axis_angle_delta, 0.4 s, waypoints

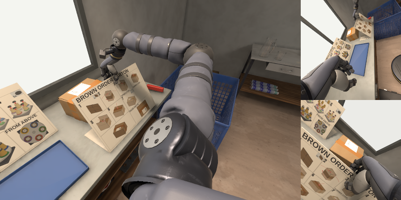R 437 -617 1029, -12 2 -99, 98 -17 -12, 34, tips 15 23 124, 21 71 126, 4 72 125, -12 72 122, -28 74 109. L 450 209 1173, 0 0 -100, -38 93 0, 17, tips 15 -31 124, 21 -62 125, 4 -62 125, -13 -63 122, -28 -65 109. Base. Head -73 39. Camera 75 -82 1404, 22 -74 -63, -96 -29 0

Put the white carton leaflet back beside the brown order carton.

right position: 0.5 -0.2 3.4; gripper: 5.9; thumb: 0.0 -1.3 0.0; index: 0.0 1.3 -0.1; middle: 0.0 1.3 0.0; ring: 0.0 1.3 0.0; little: 0.1 1.0 0.0
left position: 0.0 0.0 0.0; gripper: 1.6; thumb: 0.0 0.0 0.0; index: 0.0 -0.1 0.0; ring: 0.0 0.0 0.0; little: 0.0 0.1 0.0
base: 0.0 0.0 0.0
